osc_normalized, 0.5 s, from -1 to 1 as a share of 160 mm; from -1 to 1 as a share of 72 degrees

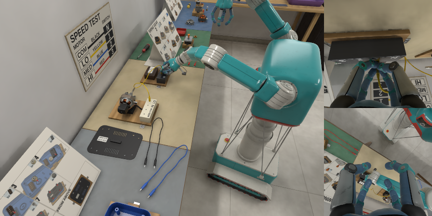R 417 -37 384, 0 0 -100, 0 100 0, 46, tips 0 -30 124, 30 0 123, 0 30 123, -30 0 123. L 693 101 69, 72 20 -66, -62 62 -48, 4, tips 0 4 120, 8 0 122, 0 -14 121, -12 0 120. Base. Camera 215 1066 823, 32 -63 -71, -90 -44 -1

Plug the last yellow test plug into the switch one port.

[0.000, 0.000, 0.000, 0.000, 0.000, 0.000, 0.26, 0.000, 0.000, 0.000, 0.000, 0.000, 0.000, 0.000, 0.000, 0.000, 0.000, 0.000, 0.000, -0.005, -0.002, 0.015, 0.000, 0.000, 0.000, 0.19, 0.000, 0.117, 0.017, 0.157, 0.000, 0.023, 0.000, -0.102, 0.026, -0.101, 0.000, 0.028, 0.000, 0.000, 0.000]
